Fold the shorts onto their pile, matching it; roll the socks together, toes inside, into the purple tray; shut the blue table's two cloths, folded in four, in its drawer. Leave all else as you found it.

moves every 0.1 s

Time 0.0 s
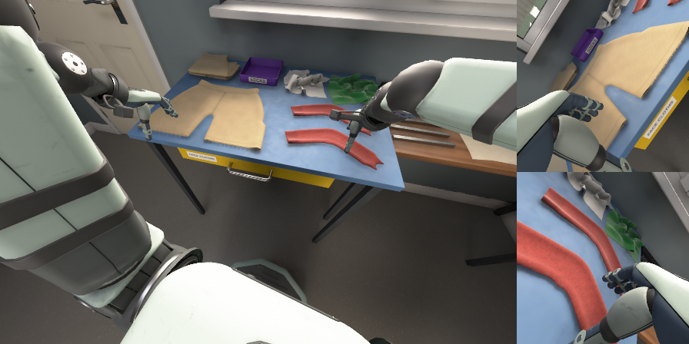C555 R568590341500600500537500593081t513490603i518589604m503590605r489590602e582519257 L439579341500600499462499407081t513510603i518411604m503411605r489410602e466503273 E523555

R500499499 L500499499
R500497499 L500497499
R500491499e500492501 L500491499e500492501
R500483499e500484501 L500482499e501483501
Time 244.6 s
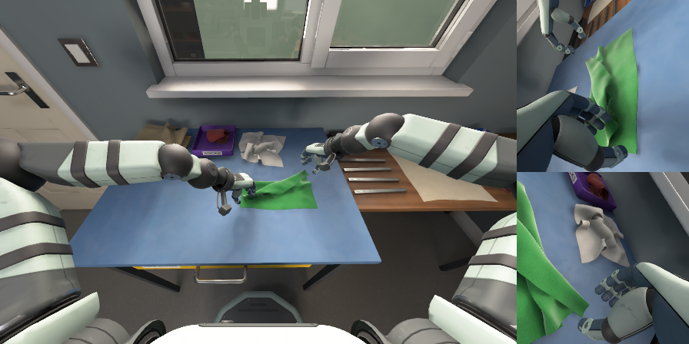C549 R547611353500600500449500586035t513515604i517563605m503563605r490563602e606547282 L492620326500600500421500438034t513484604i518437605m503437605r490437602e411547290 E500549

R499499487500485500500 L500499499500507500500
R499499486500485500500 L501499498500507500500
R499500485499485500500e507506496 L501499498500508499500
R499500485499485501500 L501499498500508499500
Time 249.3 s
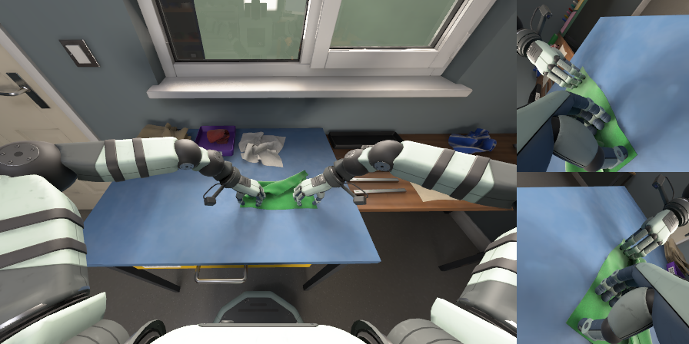C549 R543625326500600500400500500035t513515604i518563605m503563605r490563602e611555280 L496626325500600500400500500035t513485604i518437605m503437605r490437602e415553296 E500549

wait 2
Ri500502501 Lt500499501
R500503499t500504500i500498500m500497500r500497500 L500503499t500497500i500503500m500503500r500503500
R499503499t500505500i500496500m500496500r500495500 Lt500495500i500505500m500505500r500505500
R498503499t500505500i500496500m500496500 L501504499i500505500m500505500r500505500
R498503498t500505500i500496500m500496500r500495500 L501503499t500495500i500505500m500505500r500505500
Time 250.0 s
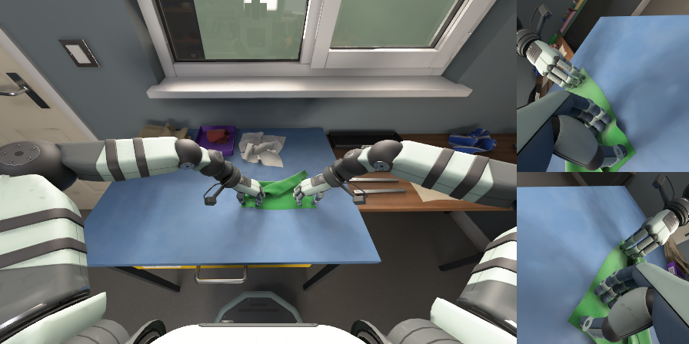C549 R543625326500600500400500500029t513518604i518560605m503560605r490559602e611554280 L497626325500600500400500500029t513482605i518441605m503441605r490441602e415553296 E500549

R498503498i500496500m500496500r500496500 L501503499t500495500i500505500m500505500r500505500
R498503499t500504500i500496500m500496500r500495500 L502503499i500505500m500505500r500505500
R498504499t500505500i500496500m500495500r500495500 Lt500495500i500506500m500505500r500505500
R498503499t500505500i500496500m500495500r500495500 L501504499t500495500i500506500m500505500r500505500
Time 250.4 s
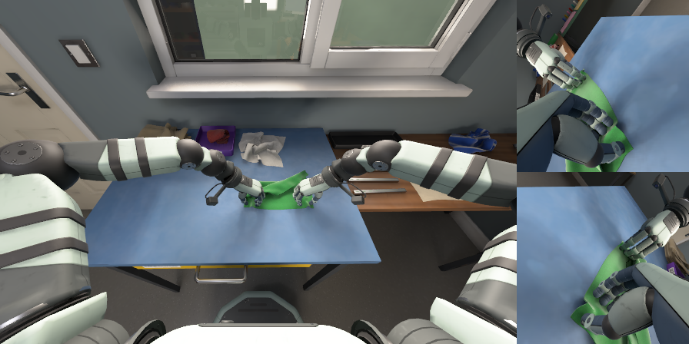C549 R542625326500600500400500500021t512522605i518556605m503555605r490554602e611554281 L498626325500600500400500500020t512478605i518445606m503447605r490447602e416553296 E500549

R498503498t500505500i500496500m500495500r500495500 L501504499t500495500i500507500m500505500r500505500
R498504499t500505500i500495500m500495500r500495500 L501504499t500495500i500507500m500505500r500505500
R498504499t500505500i500495500m500495500r500495500 L501504499t500494500i500508499m500506500r500505500
Rt500505500i500495500m500495500r500495500 L500504499t500494500i500509499m500506500r500505500
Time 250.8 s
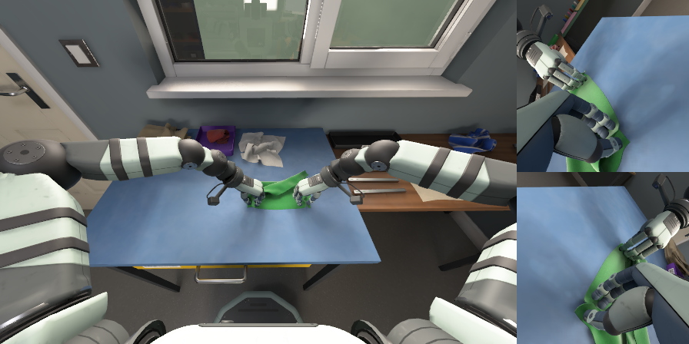C549 R541625326500600500400500500011t512527605i518552605m503550605r490547602e610554281 L499626325501600500400501500008t513472605i518451606m503453606r490453602e416553296 E500549

R499503499t500505500i500494500m500494500r500495500 L500504499t500494500i500503499m500506500r500505500
R499504499t500506500i500494500m500494500r500495500 L500504499t500494500m500507500r500506500
R499504499t501506499i500493499m500494499r500495500 Lt500492499m500502499r500506500
Rt501507499i500493499m500499499r500495500 L499504499t501493498i500505499m501503498
